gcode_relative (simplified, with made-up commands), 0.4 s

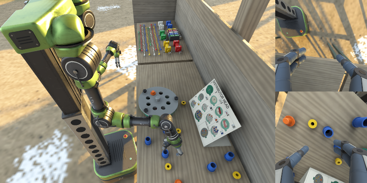R 424 -419 963, 1 1 -100, -39 92 0, 65, tips 0 -42 146, 12 40 147, -12 41 146. L 264 490 1038, 0 0 -100, 22 98 0, 79, tips 0 49 145, 12 -47 147, -12 -48 147. Base. Camera 178 -750 1888, 14 68 -72, 96 -27 -7

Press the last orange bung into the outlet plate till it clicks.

T1 G91 G1 X-12.1 Y-102.2 Z-25.9 A-0.2 B0.2 C-4.6 S65.8
T2 G91 G1 X0.0 Y0.0 Z0.0 A0.0 B0.0 C0.0 S79.8
